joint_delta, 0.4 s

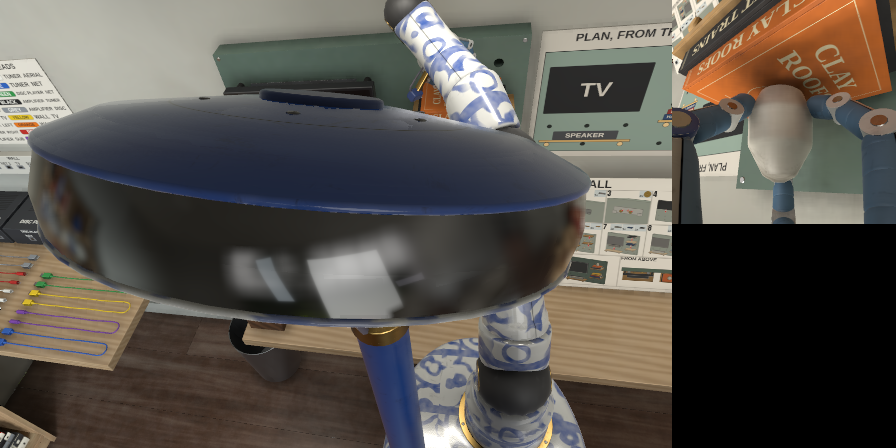R joints -4 24 29 59 -43 85 3, 615 96 610, 46 -33 -83, 84 47 27, 49, tips 0 -34 146, 26 14 146, -29 16 146. Torso joints 594. Base. Camera -290 74 1186, 63 26 -73, 19 -96 -18

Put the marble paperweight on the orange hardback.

R502499499512499488506486t500518494i482488492m517487493 B500500500
